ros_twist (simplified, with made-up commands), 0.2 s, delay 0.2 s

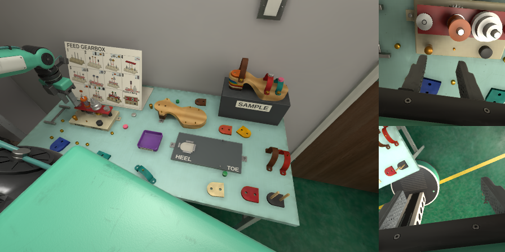R 494 -412 522, 0 0 -100, 0 -100 0, 110. L 369 742 133, 0 0 -100, 15 -99 0, 44. Base. Head 27 52. Camera 119 35 660, 55 28 -79, 46 -89 0

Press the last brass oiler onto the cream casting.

right_twist: {linear: {x: 0.000, y: 0.000, z: 0.000}, angular: {x: 0.00, y: 0.00, z: 0.00}}
right_gripper: {position: 0.110}
left_twist: {linear: {x: 0.153, y: -0.163, z: 0.007}, angular: {x: -0.03, y: -0.01, z: 0.35}}
left_gripper: {position: 0.044}
cmd_vel: {linear: {x: 0.000, y: 0.000}, angular: {z: 0.00}}
head: {pan: 0.00, tilt: 0.00}
